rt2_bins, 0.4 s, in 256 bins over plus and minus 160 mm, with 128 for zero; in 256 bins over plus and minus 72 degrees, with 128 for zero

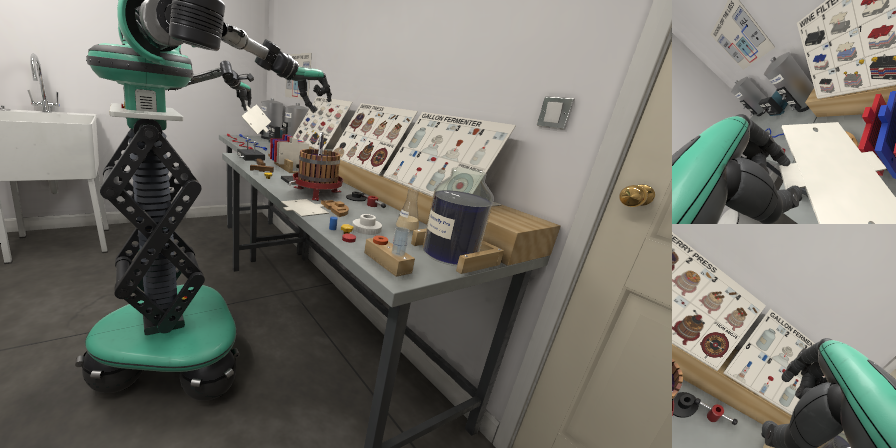R 466 -257 1147, 51 1 -86, 86 0 51, 32, tips 15 14 124, 15 79 125, 6 44 74, -10 40 66, -22 39 59. L 439 476 1074, 23 23 -95, -65 -69 -32, 13, tips 15 -26 124, 15 -64 125, 6 -44 63, -10 -42 56, -22 -42 51. Base. Camera -87 -1326 1184, 49 80 -35, 87 -49 10

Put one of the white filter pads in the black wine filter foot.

0 128 128 128 128 128 128 169 128 128 128 128 128 128 128 128 128 128 128 128 128 128 128 88 184 92 103 108 154 255 128 128 128 128 128 128 128 128 128 128 128 128 128 128 128 128 128 128
